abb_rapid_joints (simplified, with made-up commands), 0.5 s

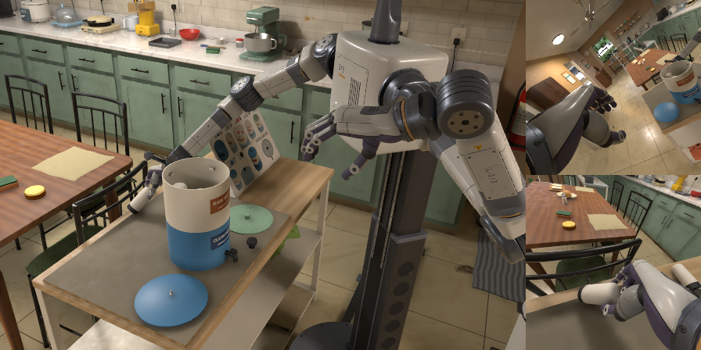R joints 49 40 -85 54 20 -53 144, 643 -462 892, 44 5 -90, 11 -99 0, 26, tips 15 18 125, 15 74 125, 7 44 67, -10 41 59, -22 41 53. L joints -2 69 52 108 114 -89 -24, 394 428 1433, 30 -28 -91, -66 63 -41, 50, tips 15 -14 125, 21 -79 125, 4 -79 125, -13 -80 121, -27 -82 110. Torso joints 923. Base. Camera 718 1021 1776, -29 -82 -49, -95 31 3
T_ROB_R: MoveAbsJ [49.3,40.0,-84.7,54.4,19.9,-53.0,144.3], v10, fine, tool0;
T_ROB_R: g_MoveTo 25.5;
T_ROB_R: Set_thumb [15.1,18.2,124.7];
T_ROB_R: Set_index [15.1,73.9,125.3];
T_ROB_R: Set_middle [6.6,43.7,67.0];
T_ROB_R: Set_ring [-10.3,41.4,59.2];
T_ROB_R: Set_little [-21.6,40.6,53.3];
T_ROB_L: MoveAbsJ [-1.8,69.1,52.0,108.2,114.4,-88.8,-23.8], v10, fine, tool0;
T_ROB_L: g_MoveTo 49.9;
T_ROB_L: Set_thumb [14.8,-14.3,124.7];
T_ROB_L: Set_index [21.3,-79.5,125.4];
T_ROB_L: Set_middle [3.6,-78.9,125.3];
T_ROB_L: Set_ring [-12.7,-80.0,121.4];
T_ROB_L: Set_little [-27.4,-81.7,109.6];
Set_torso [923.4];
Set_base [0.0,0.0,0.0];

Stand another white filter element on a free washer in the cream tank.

T_ROB_R: MoveAbsJ [55.0,29.7,-85.7,35.8,28.4,-48.7,132.9], v150, fine, tool0;
T_ROB_R: g_MoveTo 10.8;
T_ROB_R: Set_thumb [16.2,24.8,123.8];
T_ROB_R: Set_index [15.5,68.1,124.7];
T_ROB_R: Set_middle [6.6,43.7,66.8];
T_ROB_R: Set_ring [-10.5,41.6,59.0];
T_ROB_R: Set_little [-21.2,40.5,53.2];
T_ROB_L: MoveAbsJ [-1.7,69.2,51.9,108.3,114.4,-88.7,-23.8], v10, fine, tool0;
T_ROB_L: g_MoveTo 49.8;
T_ROB_L: Set_thumb [14.7,-14.4,124.7];
T_ROB_L: Set_index [21.3,-79.4,125.4];
T_ROB_L: Set_middle [3.7,-78.6,125.3];
T_ROB_L: Set_ring [-12.6,-80.0,121.6];
T_ROB_L: Set_little [-27.5,-81.8,109.5];
Set_base [-0.2,-0.1,0.0];
